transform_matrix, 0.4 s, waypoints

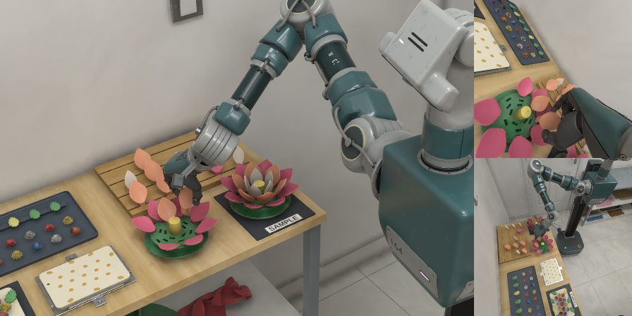R 312 -505 91, -13 -12 -98, 49 -87 5, 24, tips 15 20 124, 15 72 125, 7 45 64, -10 42 57, -21 41 52. Base. Camera 659 681 1035, -30 -76 -57, -91 40 -5
matrix: 0.860 0.495 -0.127 0.312 0.481 -0.868 -0.124 -0.505 -0.172 0.046 -0.984 0.091; gripper: 0.024; thumb: 0.015 0.020 0.124; index: 0.015 0.072 0.125; middle: 0.007 0.045 0.064; ring: -0.010 0.042 0.057; little: -0.021 0.041 0.052
base: 0.000 0.000 0.000

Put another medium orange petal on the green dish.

matrix: 0.860 0.495 -0.127 0.312 0.481 -0.868 -0.126 -0.505 -0.172 0.047 -0.984 0.070; gripper: 0.009; thumb: 0.016 0.027 0.123; index: 0.016 0.066 0.124; ring: -0.011 0.042 0.058
